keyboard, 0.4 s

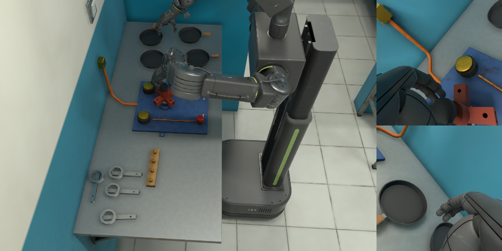R -106 1162 1443, 0 100 0, -98 0 -21, 68, tips 13 -1 105, 20 80 105, 5 80 105, -8 34 55, -18 33 50. L -107 1147 1058, 17 99 -3, 95 -17 -24, 39, tips 14 -13 105, 20 -64 106, 5 -65 106, -8 -36 48, -18 -35 43. Base. Camera 1279, 0 81 59, 100 0 0

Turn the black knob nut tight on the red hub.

R> x1 L> a1 f1 s1 i1 q45 l4 middle 1 0 0 ring 0 4 6 little 1 2 5
